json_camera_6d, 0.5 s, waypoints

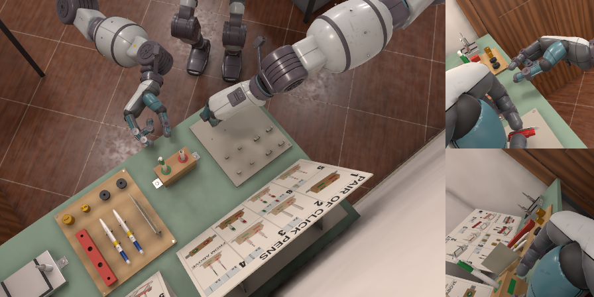R -177 -33 1062, 53 81 -23, -84 50 -19, 17, tips 21 32 154, 23 84 155, 9 54 93. L -6 -89 1066, -15 26 95, 87 -42 25, 0, tips 25 -42 133, 27 -69 136, 9 -54 85. Base. Camera 1838, 0 -34 -94
{"right": {"position": [-0.177, -0.033, 1.062], "rotation": [0.035, -0.299, -0.954, -0.845, 0.501, -0.188], "gripper": 0.017, "thumb": [0.021, 0.032, 0.154], "index": [0.023, 0.084, 0.155], "middle": [0.009, 0.054, 0.093]}, "left": {"position": [-0.006, -0.089, 1.066], "rotation": [-0.466, -0.870, 0.160, 0.872, -0.420, 0.253], "gripper": 0.000, "thumb": [0.025, -0.042, 0.133], "index": [0.027, -0.069, 0.136], "middle": [0.009, -0.054, 0.085]}, "base": [0.000, 0.000, 0.000]}

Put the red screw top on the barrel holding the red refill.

{"right": {"position": [-0.177, -0.033, 1.061], "rotation": [0.036, -0.300, -0.953, -0.844, 0.501, -0.189], "gripper": 0.017, "thumb": [0.022, 0.032, 0.154], "index": [0.022, 0.084, 0.155], "middle": [0.009, 0.055, 0.093]}, "left": {"position": [-0.042, -0.066, 1.002], "rotation": [-0.077, -0.785, 0.615, 0.994, -0.010, 0.111], "gripper": 0.001, "thumb": [0.025, -0.044, 0.132], "index": [0.028, -0.067, 0.135], "middle": [0.009, -0.054, 0.084]}, "base": [0.000, 0.000, 0.000]}
